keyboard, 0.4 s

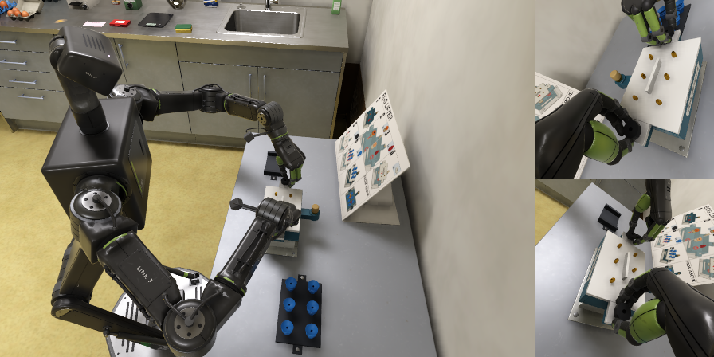R 37 818 622, -1 100 1, 35 0 94, 19, tips 15 29 124, 24 62 125, 6 63 125, -10 42 56, -22 41 51. L 71 820 831, 2 100 0, -65 1 76, 12, tips 12 -35 123, 22 -69 127, 6 -55 122, -10 -42 56, -22 -42 51. Base. Camera 938, 1 70 71, 100 -1 0

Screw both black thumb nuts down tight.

R> d1 f1 e18 x15 L> d1 e18 x12
